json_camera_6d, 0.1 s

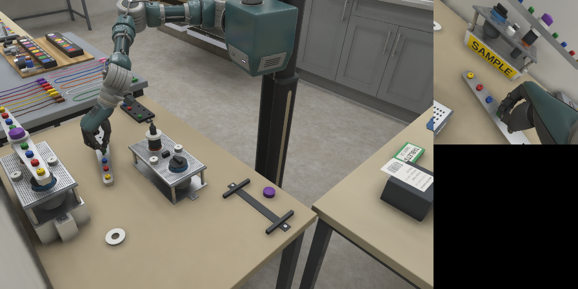R -362 6 1011, 1 79 61, -76 40 -51, 0, tips 15 40 123, 23 50 125, 6 53 125, -10 42 60, -21 41 55. Base. Camera 1458, -1 -80 -60
{"arm": {"position": [-0.362, 0.006, 1.011], "rotation": [0.646, 0.462, -0.608, -0.763, 0.403, -0.505], "gripper": 0.000, "thumb": [0.015, 0.040, 0.123], "index": [0.023, 0.050, 0.125], "middle": [0.006, 0.053, 0.125], "ring": [-0.010, 0.042, 0.060], "little": [-0.021, 0.041, 0.055]}, "base": [0.000, 0.000, 0.000]}

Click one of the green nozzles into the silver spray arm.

{"arm": {"position": [-0.362, 0.004, 1.009], "rotation": [0.646, 0.462, -0.608, -0.763, 0.402, -0.505], "gripper": 0.010, "thumb": [0.015, 0.031, 0.124], "index": [0.024, 0.061, 0.126], "middle": [0.006, 0.062, 0.126], "ring": [-0.010, 0.042, 0.062], "little": [-0.020, 0.039, 0.058]}, "base": [0.000, 0.000, 0.000]}
